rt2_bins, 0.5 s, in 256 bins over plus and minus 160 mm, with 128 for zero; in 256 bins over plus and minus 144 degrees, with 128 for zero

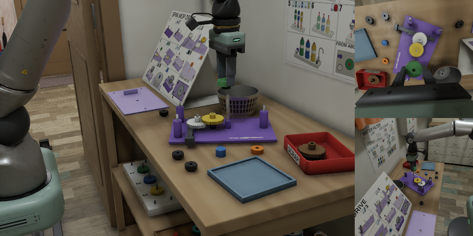R 579 -74 948, 0 0 -100, 4 100 0, 41. Base. Camera 128 -935 1214, 32 88 -35, 93 -36 -5

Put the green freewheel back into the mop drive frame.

0 130 127 124 128 128 128 182 128 128 128
